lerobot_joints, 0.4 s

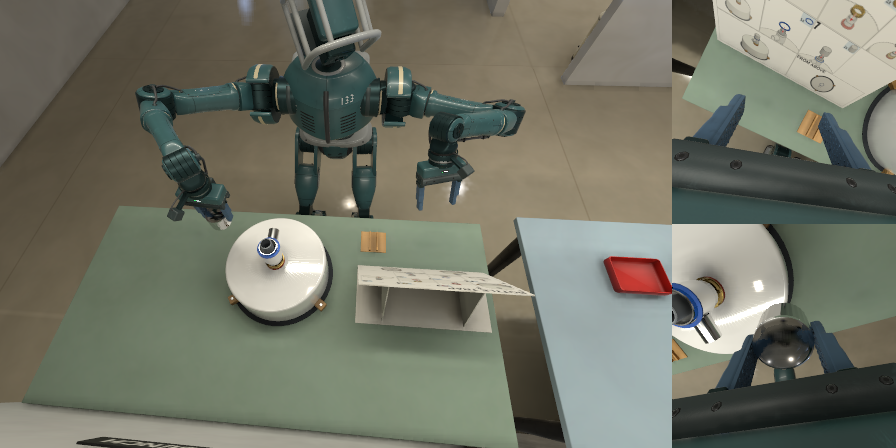R joints 122 49 -107 90 -70 98 44, 481 -276 1026, 1 0 -100, -8 -100 0, 58. L joints 99 73 -69 124 -93 102 64, 409 321 1029, 39 9 -92, 26 -97 2, 83. Torso joints 300. Base. Camera 881 102 1736, -48 -6 -87, -7 100 -3
{"right_j1.pos": 122.0, "right_j2.pos": 48.7, "right_j3.pos": -106.9, "right_j4.pos": 89.8, "right_j5.pos": -69.6, "right_j6.pos": 97.5, "right_j7.pos": 43.9, "right_grip.pos": 53, "left_j1.pos": 98.8, "left_j2.pos": 72.6, "left_j3.pos": -69.0, "left_j4.pos": 124.0, "left_j5.pos": -92.8, "left_j6.pos": 102.4, "left_j7.pos": 64.3, "left_grip.pos": 76, "t1.pos": 299.8, "forward.pos": 0.0, "left.pos": 0.0, "turn_left.pos": 0.0}

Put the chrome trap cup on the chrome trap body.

{"right_j1.pos": 119.7, "right_j2.pos": 36.5, "right_j3.pos": -102.7, "right_j4.pos": 85.0, "right_j5.pos": -67.3, "right_j6.pos": 97.4, "right_j7.pos": 39.5, "right_grip.pos": 44, "left_j1.pos": 98.8, "left_j2.pos": 72.6, "left_j3.pos": -69.0, "left_j4.pos": 124.0, "left_j5.pos": -92.8, "left_j6.pos": 102.4, "left_j7.pos": 64.3, "left_grip.pos": 76, "t1.pos": 299.8, "forward.pos": 0.2, "left.pos": -0.2, "turn_left.pos": 0.0}
